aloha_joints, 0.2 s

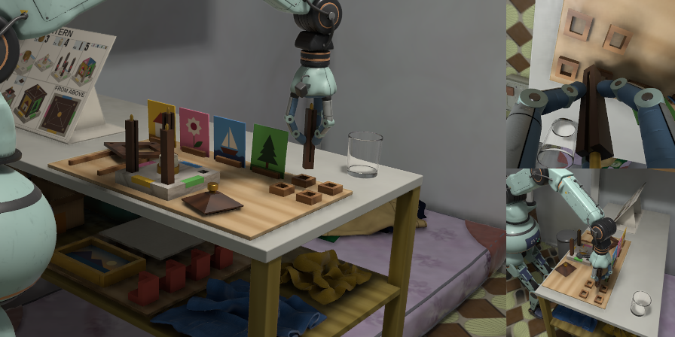R joints 20 49 63 2 60 -99, 589 -224 906, 0 -2 -100, 21 98 -2, 17, tips 0 -14 146, 15 8 146, -16 10 146. Torso joints 274. Base. Camera -636 -1018 1298, 76 58 -30, 62 -78 4
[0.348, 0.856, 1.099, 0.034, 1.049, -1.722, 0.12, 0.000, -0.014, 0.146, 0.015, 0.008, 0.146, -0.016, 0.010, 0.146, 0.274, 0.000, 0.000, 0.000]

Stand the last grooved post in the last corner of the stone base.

[0.334, 0.823, 1.165, 0.032, 1.019, -1.542, 0.02, 0.000, -0.004, 0.141, 0.002, 0.003, 0.139, -0.003, 0.002, 0.139, 0.274, 0.000, 0.000, 0.000]
